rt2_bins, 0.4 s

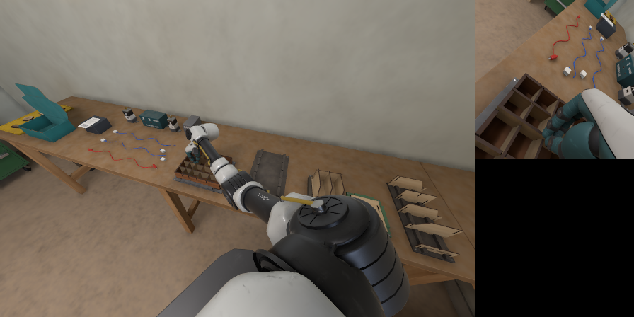R 628 -271 82, -4 -2 -100, 86 51 -5, 0, tips 14 42 124, 23 50 125, 6 52 125, -10 40 63, -21 39 57. Base. Head -42 46. Camera 52 -57 704, 52 -46 -73, -66 -75 0

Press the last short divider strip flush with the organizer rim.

0 128 128 118 128 128 128 254 128 128 128 128 128 128 128 128 128 128 129 126 128 128 127 128 128 128 128 128
